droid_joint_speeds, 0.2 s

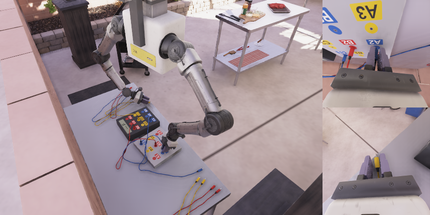R joints 12 45 -107 90 124 -30 39, -49 -166 22, -57 69 -44, 77 64 0, 22. L joints 27 60 -108 114 -17 -45 88, 203 280 62, 37 -17 -91, 40 92 -1, 11. Torso joints 630. Base. Camera 768 846 1163, -50 -53 -68, -71 70 -2

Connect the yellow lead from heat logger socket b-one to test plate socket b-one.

[0.00, 0.00, 0.00, 0.00, 0.00, 0.00, 0.00, 1.00, -0.04, -0.05, 0.01, -0.09, -0.01, 0.02, 0.01, 1.00, -0.001, 0.000, 0.000, 0.00]
